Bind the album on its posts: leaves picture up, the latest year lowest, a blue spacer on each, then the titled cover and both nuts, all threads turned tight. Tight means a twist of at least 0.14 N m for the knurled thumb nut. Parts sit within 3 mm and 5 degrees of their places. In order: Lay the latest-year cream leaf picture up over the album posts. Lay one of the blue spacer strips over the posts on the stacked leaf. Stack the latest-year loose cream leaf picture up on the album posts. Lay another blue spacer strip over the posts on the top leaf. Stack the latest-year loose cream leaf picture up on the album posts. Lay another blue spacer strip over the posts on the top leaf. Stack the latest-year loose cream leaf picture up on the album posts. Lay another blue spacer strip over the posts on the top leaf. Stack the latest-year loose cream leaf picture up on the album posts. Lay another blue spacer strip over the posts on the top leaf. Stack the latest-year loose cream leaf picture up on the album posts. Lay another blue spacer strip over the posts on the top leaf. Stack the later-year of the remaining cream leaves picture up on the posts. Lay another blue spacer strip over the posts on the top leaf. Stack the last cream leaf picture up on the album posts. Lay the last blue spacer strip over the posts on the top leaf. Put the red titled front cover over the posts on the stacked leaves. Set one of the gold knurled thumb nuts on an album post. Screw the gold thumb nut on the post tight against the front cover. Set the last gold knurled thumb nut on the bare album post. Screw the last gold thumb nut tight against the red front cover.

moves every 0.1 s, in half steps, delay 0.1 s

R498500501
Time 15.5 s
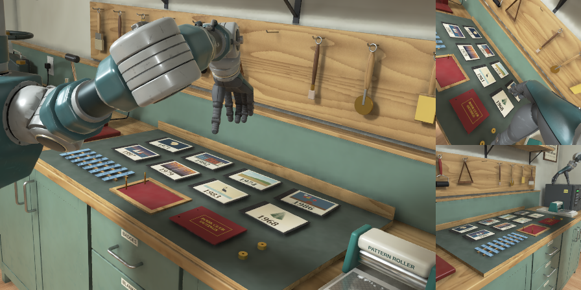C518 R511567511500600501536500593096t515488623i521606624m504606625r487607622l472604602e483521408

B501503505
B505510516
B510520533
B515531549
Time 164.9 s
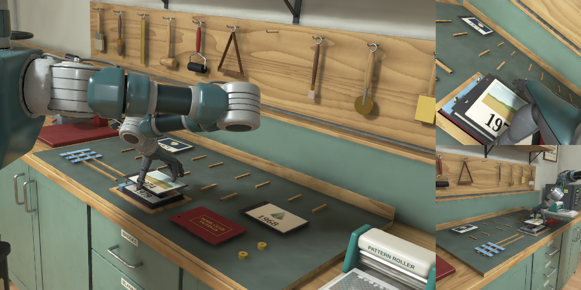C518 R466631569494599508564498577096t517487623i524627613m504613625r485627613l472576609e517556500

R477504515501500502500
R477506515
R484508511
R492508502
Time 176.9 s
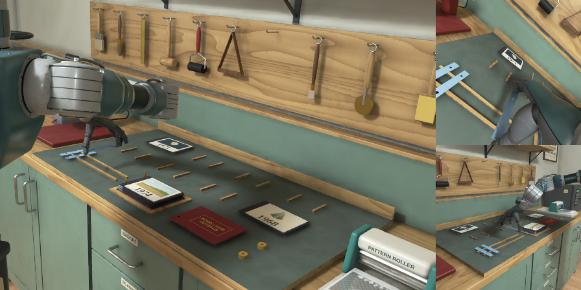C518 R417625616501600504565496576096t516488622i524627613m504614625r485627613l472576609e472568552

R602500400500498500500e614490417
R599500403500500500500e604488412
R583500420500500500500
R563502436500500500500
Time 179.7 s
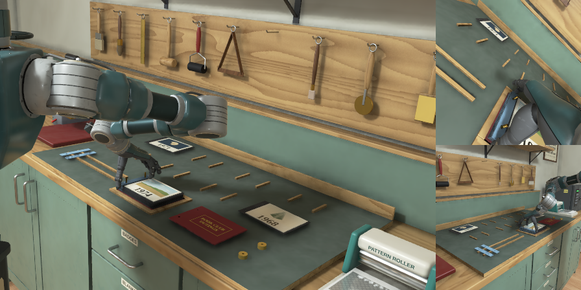C518 R447638587504600504563495577096t515488622i524627613m504614625r485627613l472576609e500570528

hold
Rt501500500m500506498
hold
Rm500506498
Rm500506498
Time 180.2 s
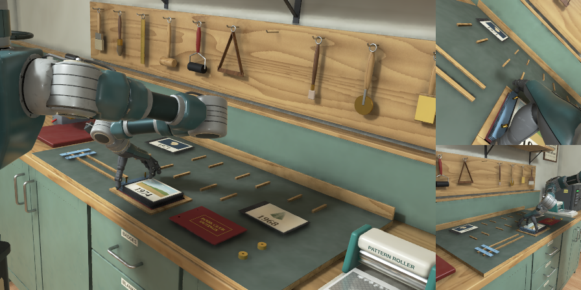C518 R447638587504600504563495577096t516488622i524627613m504620623r485627613l472576609e500570528

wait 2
Rm500502500
Rt499500500
Rm500501500
hold
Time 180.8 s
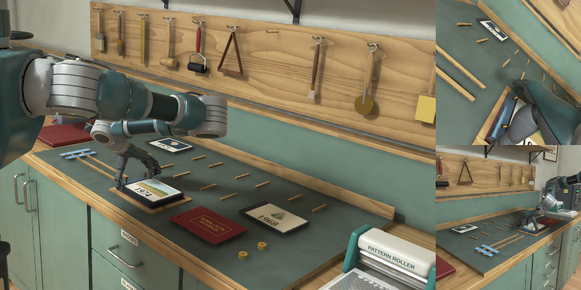C518 R447638587504600504563495577096t516488622i524627613m503626621r485627613l472576609e500570528

hold
hold
R497482497
R496464495
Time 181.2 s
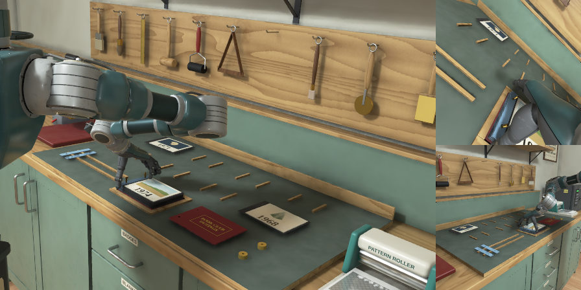C518 R447637587504600504563495577096t515488622i524627613m503626621r485627613l472576609e500570528

R497440497
R498428499
R499434502m500501499e509466502
R501452502
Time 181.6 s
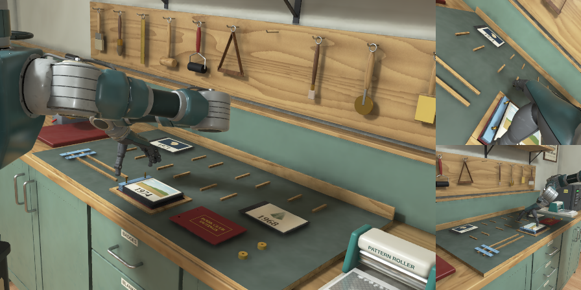C518 R446626586503600504563495577096t515488622i524627613m503626621r485627613l472576609e502567528

R500474500
hold
hold
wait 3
R495500497
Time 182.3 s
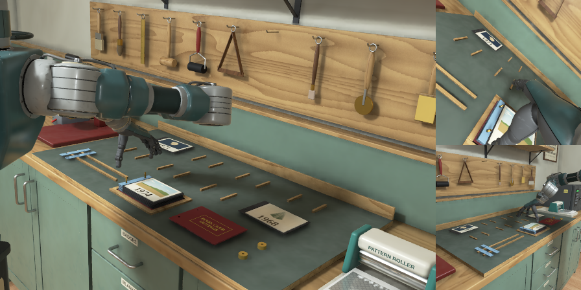C518 R447622587503600504563495577096t515488622i524627613m503627620r485627613l472576609e502563528

hold
hold
hold
B501502499
B505507498
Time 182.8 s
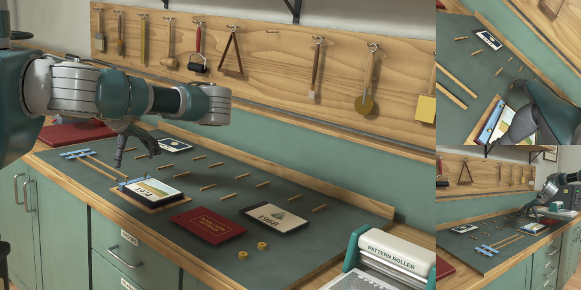C518 R446622587503600504563495577096t515488622i524627613m503627620r485627613l472576609e502563528

B511515496
B517524493
B523532491
B528539489
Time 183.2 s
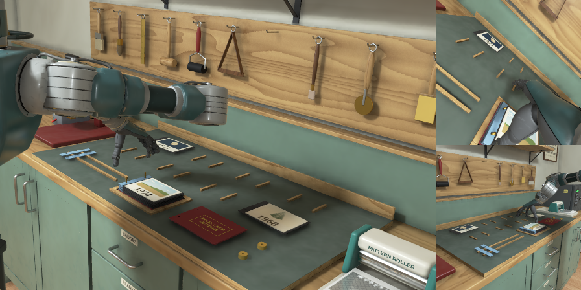C518 R442622591503600504564495576096t515488622i524627613m503627620r485627613l472576609e495563534

B532545487
B536550485
B539554484
B541557483
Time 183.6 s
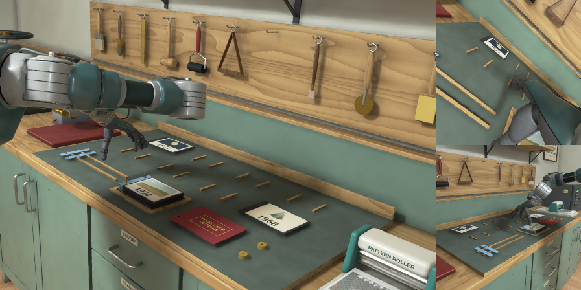C518 R429622605504600504567495574096t515488622i524627613m503627620r485627613l472576609e480563546

B542559482
B543560482
B543559482
B542558483
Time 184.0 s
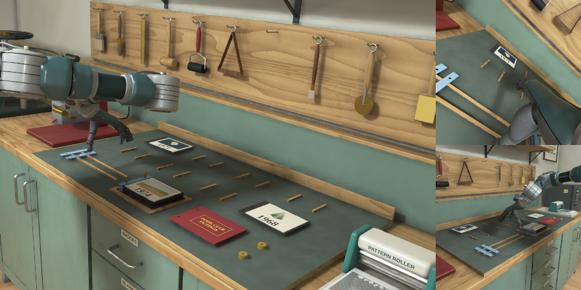C518 R416622620504600503570495571096t515488622i524627613m503627620r485627613l472576609e466563557

B540555483
B537551485
B533546486
B529541488
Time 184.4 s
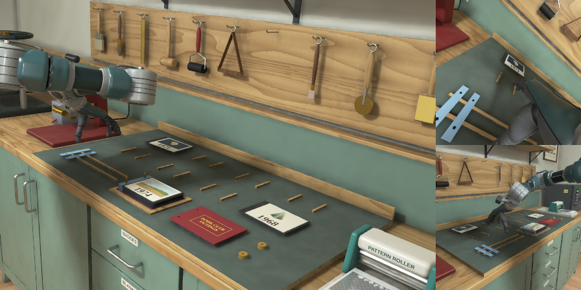C518 R401622640504600503574495567096t515488622i524627613m503627620r485627613l472576609e446563575

B525534490
B519527492
B513519494
B507511496
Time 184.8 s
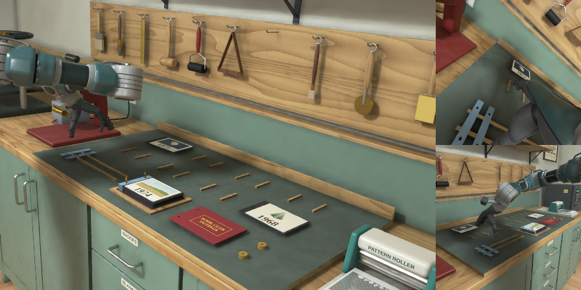C518 R394622650504600503576495565096t515488622i524627613m503627620r485627613l472576609e439563582

hold
hold
hold
hold
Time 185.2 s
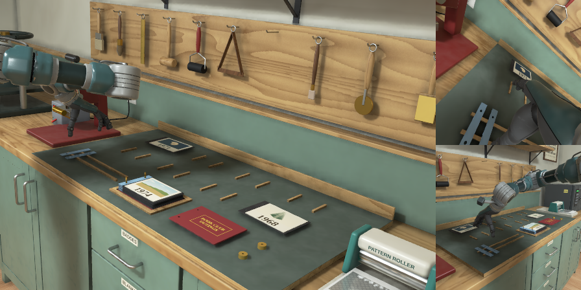C518 R393622651504600503576495565096t515488622i524627613m503627620r485627613l472576609e437563583

hold
hold
hold
hold
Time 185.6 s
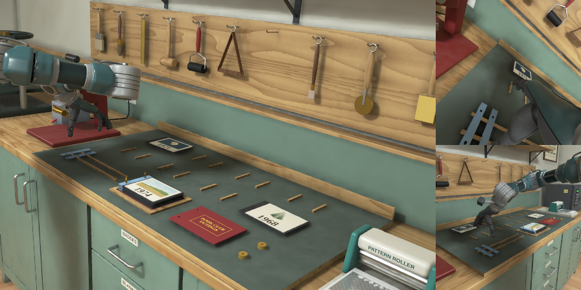C518 R393622651504600503576495565096t515488622i524627613m503627620r485627613l472576609e437563584

R517500510500498500500
R542504523500496500500
R572506540501494502500
R594510550501492502500
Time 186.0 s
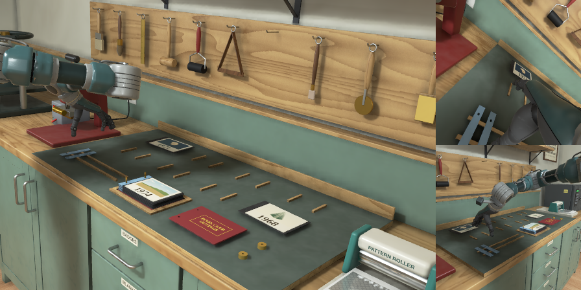C518 R398622655504600503575495566096t515488622i524627613m503627620r485627613l472576609e439562580

R609510560501490502500
R616510564501488502500e513484473
R621510567502488501500
R621510567502488501500
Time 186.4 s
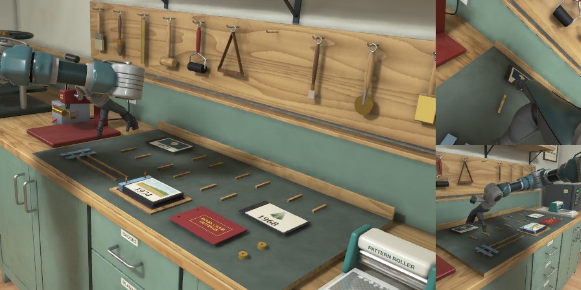C518 R421625667501600503570497572096t515488622i524627613m503627620r485627613l472576609e442559575

R621512567501488504500
R621510567501488504500
R618510564502490501500
R609510560502490501500
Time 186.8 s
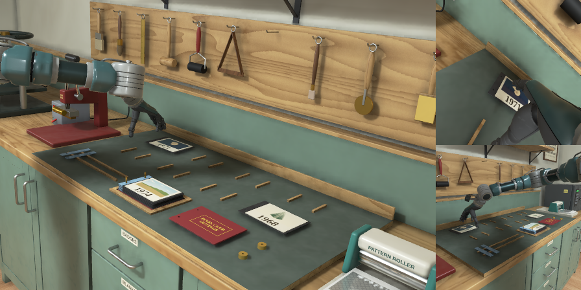C518 R446627680498600503564499577096t515488622i524627613m503627620r485627613l472576609e440561579

R587518550502492499500
R562524536502494499500
R530528518
R510524507
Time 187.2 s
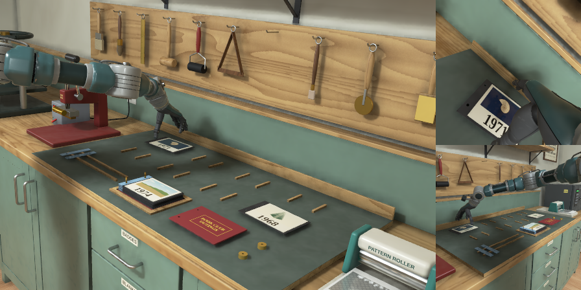C518 R462631689497600504560499580096t515488622i524627613m503627620r485627613l472576609e436563587

R501516502e490506515
R498510499
hold
hold
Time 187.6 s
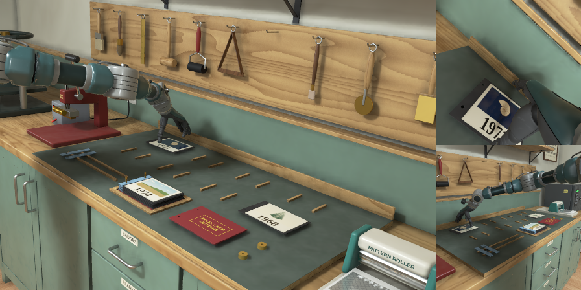C518 R464635690497600504560499580096t515488622i524627613m503627620r485627613l472576609e434565589

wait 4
R497496497
hold
hold
hold
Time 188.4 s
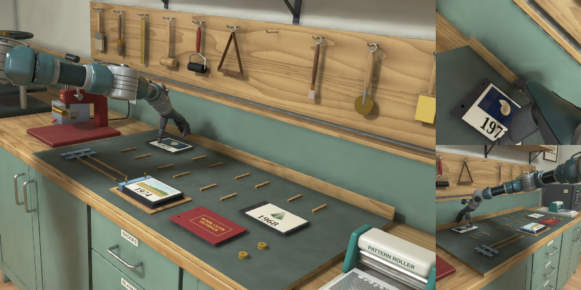C518 R464635690497600504560498580096t515488622i524627613m503627620r485627613l472576609e434565589

R492510494
R487520489
R487528489
R492524494
R495520497
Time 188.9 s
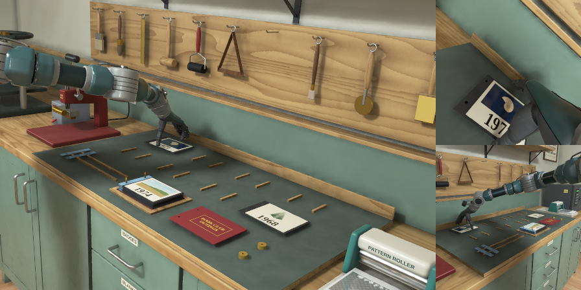C518 R463638689497600504560498580096t515488622i524627613m503627620r485627613l472576609e434566588

R497514497
R497508497
hold
hold
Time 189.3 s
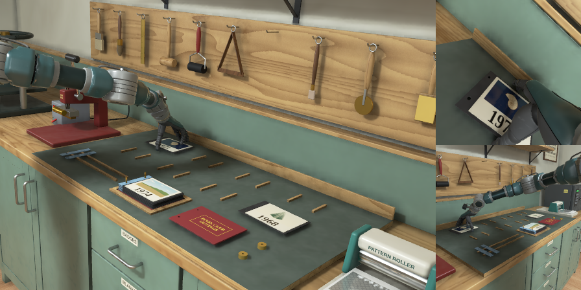C518 R462642688497600504560499580096t515488622i524627613m503627620r485627613l472576609e434568589

Rt501499500m501494503
Rt501506502m500494503
Rt500505502m500494502
Rm500494502
Rm500494502
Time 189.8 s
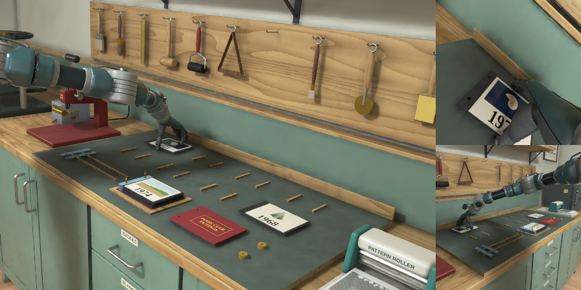C518 R462642688497600504560498580096t516491623i524627613m504621623r485627613l472576609e434568589

Rt499499500m500494502
Rt499498499m500494502
Rt498497499
hold
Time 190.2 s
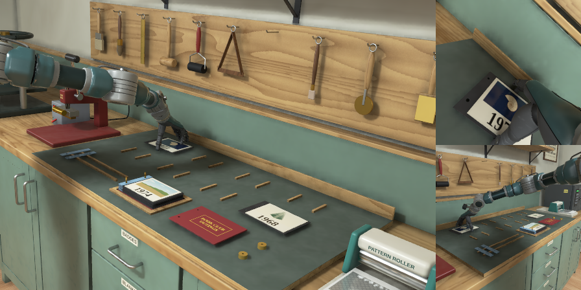C518 R462642689497600504560499580096t515489623i524627613m504616625r485627613l472576609e434568589

Rt500502501
Rt501504501m500497501
Rt502503501m500497501
hold
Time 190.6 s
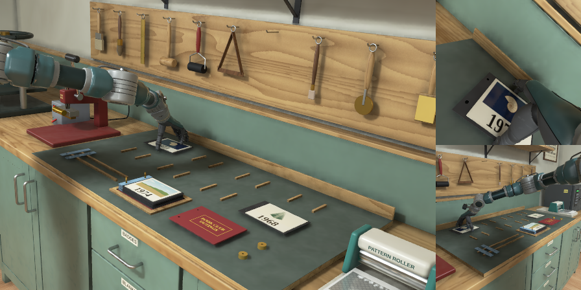C518 R462642689497600504560498580096t515487623i524627613m504615625r485627613l472576609e434568589

R498502499
R498506499
R495506497
R495504497t499503501
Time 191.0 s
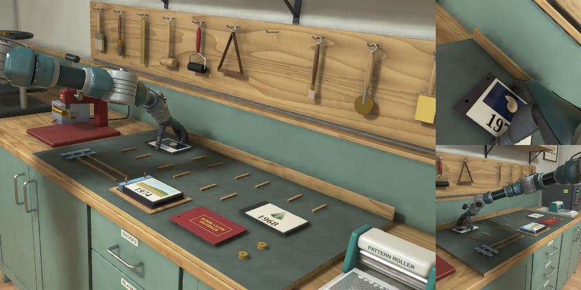C518 R462642689497600505560498580096t516487622i524627613m504614625r485627613l472576609e433568589

R497492497
R497476497t498503501
R496454495
R495438491
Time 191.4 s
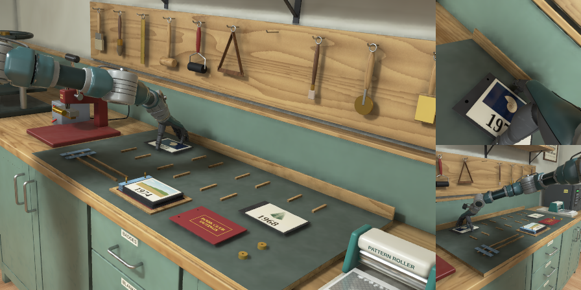C518 R462640689497600504560498580096t515487623i524627613m504614625r485627613l472576609e435566587

R494440481t500503501
R495454476t502503501
R495474483e510484485
Rt502502501
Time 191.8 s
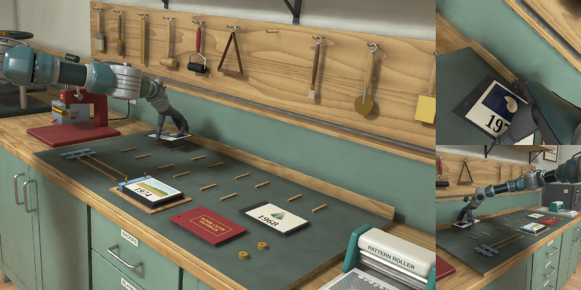C518 R462630686497600504560498580096t515487623i524627613m504614625r485627613l472576609e438563583

hold
hold
R499498473501500502500
R500496444
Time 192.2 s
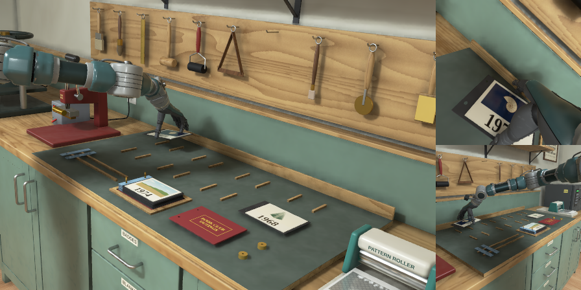C518 R462629685497600504560498580096t517487623i524627613m504614626r485627613l472576609e438561582

R503496408502502501500
R502496383503502503500
R502498364503502503500
R503498358501502504500
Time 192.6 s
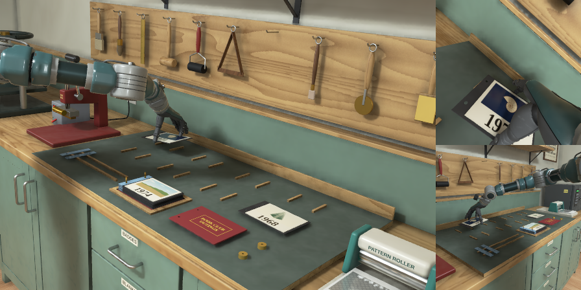C518 R463628666496600506561498580096t517487623i524627613m504614626r485627613l472576609e446558559

R502498354501502504500
R502498354501502504500
R503496353501502504500
R504498355501502504500
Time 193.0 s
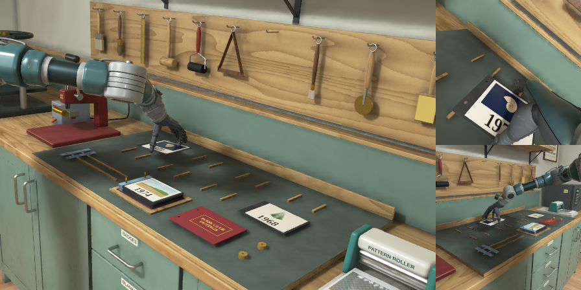C518 R464628640495600507562497579096t517487623i524627613m504614626r485627613l472576609e447554538

R504498355503502503500e469454380
R502498356504502505500e458456383
R502496356e449454390
R504496355501502504500e446448405
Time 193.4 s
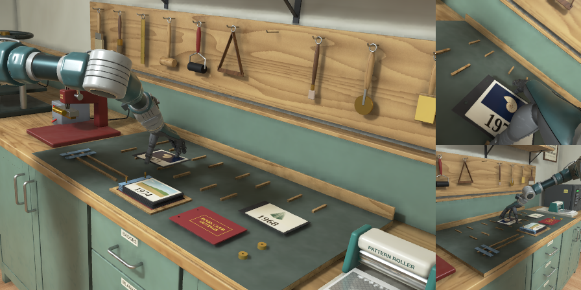C518 R465628611493599510563497578096t517487623i524627613m504614626r485627613l472576609e440544513

R503498358501502504500e444440420
R503500366501502504500
R501504387501502504500
R502506414
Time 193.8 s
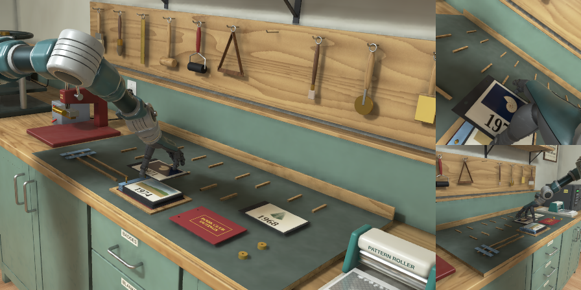C518 R465628582491599511564497577096t517487623i524627613m504614626r485627613l472576609e428533496

R500510448501502502500
R499516473
R495516491
R495512497
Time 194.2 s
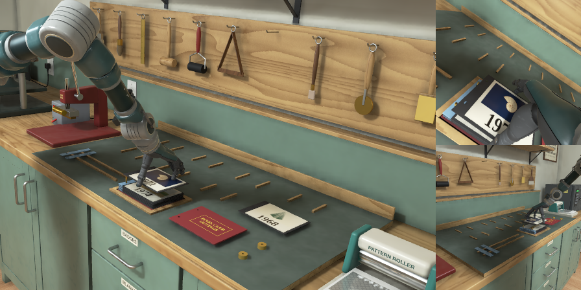C518 R466629569490599512565497576096t517487623i524627613m504614626r485627613l472576609e427520499

hold
hold
hold
hold
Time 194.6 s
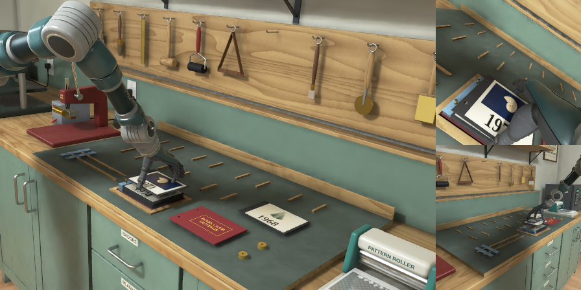C518 R466631568490599512565498576096t517487623i524627613m504614626r485627613l472576609e427521499

hold
R484502511499498498500
R474502518
R473502520
R479504514500498500500
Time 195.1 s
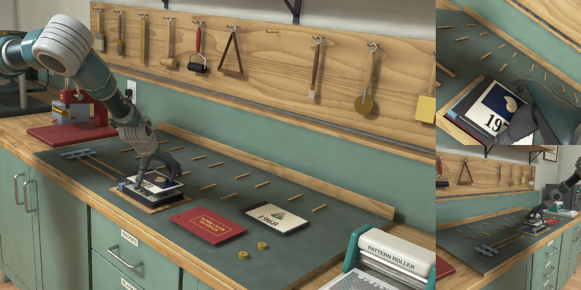C518 R464631570490599512564497577096t517487623i524627613m504614626r485627613l472576609e425528493

R488508510
R494512508
R497512503
R496514501
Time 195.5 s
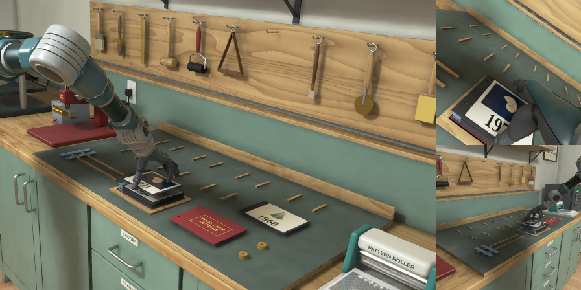C518 R462633572490599512563497577096t517487623i524627613m504614626r485627613l472576609e424533490

R496518501
R496526501
R497520503
hold
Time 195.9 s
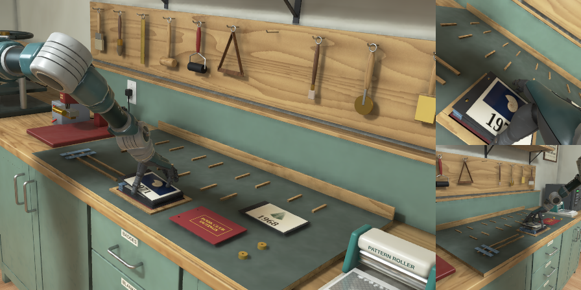C518 R462637572490599512563497577096t517486623i524627613m504614626r485627613l472576609e425536490

hold
Rm500497501
R496506501
R496498501
R496486501
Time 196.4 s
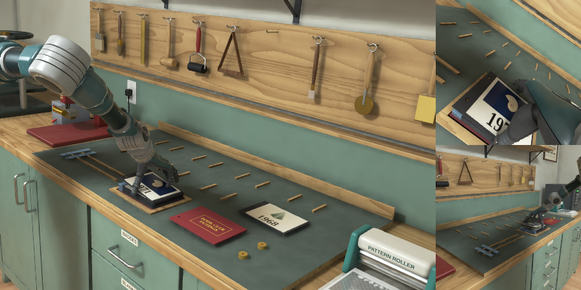C518 R462637572491599512563497577096t517486623i524627613m504614626r485627613l473576609e424538490

R497476503
R494470502
R494470502
R496474501
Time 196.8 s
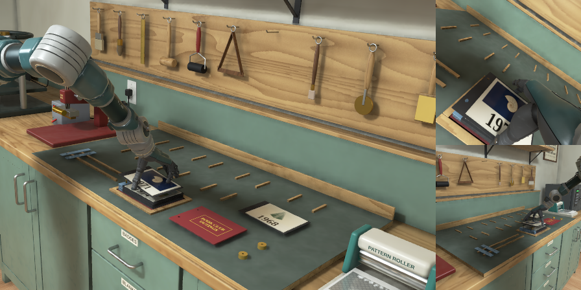C518 R462632572490599512563497577096t517486623i524627613m503613626r485627613l472576609e424533491

R497484503
hold
hold
hold
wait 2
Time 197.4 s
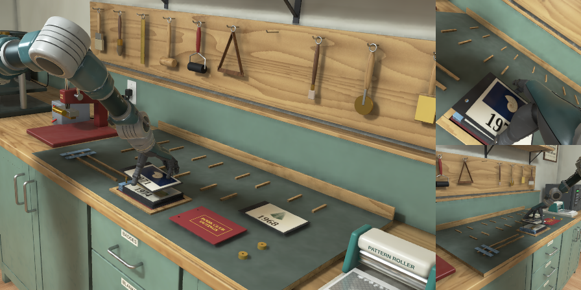C518 R462629572490599512563497577096t517487623i524627613m503613626r485627613l472576609e424529491

R497500503
R497502505
hold
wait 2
R507504494494500495500
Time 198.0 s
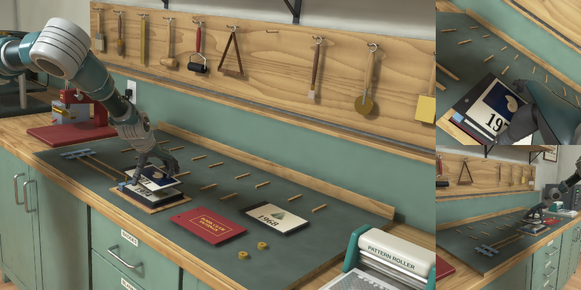C518 R462629572490599512563497578096t517487623i524627613m503613626r485627613l472576609e424529491

R515506487491500492500
R517506487490500493500
R514504490492500494500
R509504495494500495500
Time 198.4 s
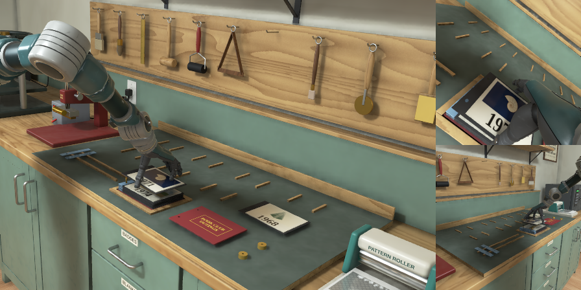C518 R465630570493600507563499578096t517487623i524627613m503613626r485627613l472576609e424531491

hold
R500500500
R498500501499500498500
hold
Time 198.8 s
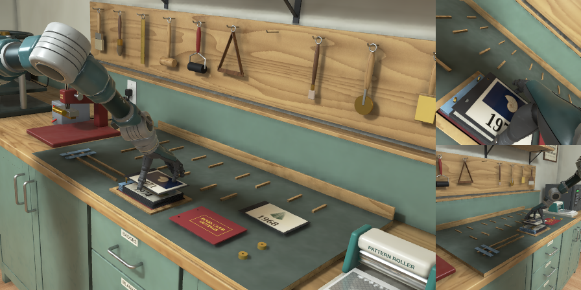C518 R467631569495600505563499578096t517487623i524627613m503613626r485627613l472576609e424531491

hold
R486500508
R473502514
R471504517
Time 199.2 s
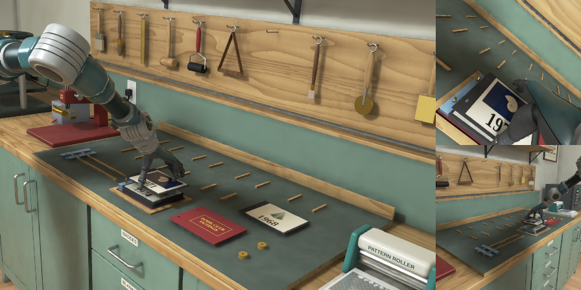C518 R466631570496600504563499578096t517487623i524627613m503613626r485627613l472576609e423534489

R479506512
R488510508
R492512502
R496514501
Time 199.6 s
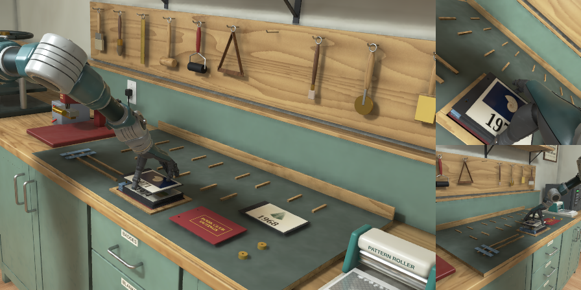C518 R462633572496600504563499578096t517487623i524627613m503613626r485627613l472576609e423537488

R498514501
R498520501
R498524501
hold
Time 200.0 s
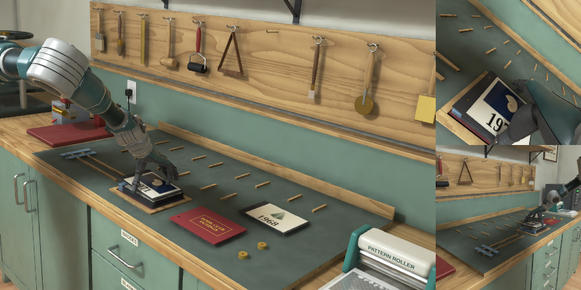C518 R462636571496600504563499578096t517487623i524627613m503613626r485627613l472576609e423539488

R496508501
hold
hold
Rt497493497m500506498
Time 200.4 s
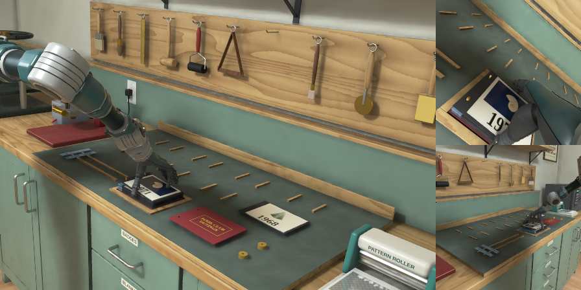C518 R462638572496600505563499577096t517487623i524627613m503614626r485627613l472576609e424541489

Rt496491496
Rt497492496m500506498l501500500
Rt499497499m500506498
Rt500501500l501499500
